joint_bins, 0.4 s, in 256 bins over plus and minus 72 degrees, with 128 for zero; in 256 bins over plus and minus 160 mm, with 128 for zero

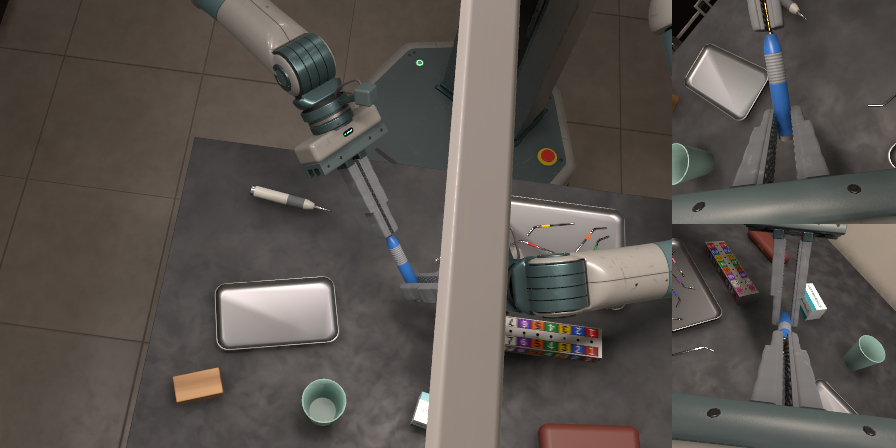R joints 73 18 -74 101 -108 48 169, 621 180 170, 20 80 -57, 97 -9 21, 4. L joints 54 53 -43 98 -84 79 -64, 642 264 116, 17 -60 -78, -96 7 -26, 17. Torso joints 649. Camera 1095 429 1326, -34 -24 -91, -66 75 5

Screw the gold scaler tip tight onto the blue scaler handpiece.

128 128 128 128 129 128 127 48 128 128 128 128 128 128 128 1 128
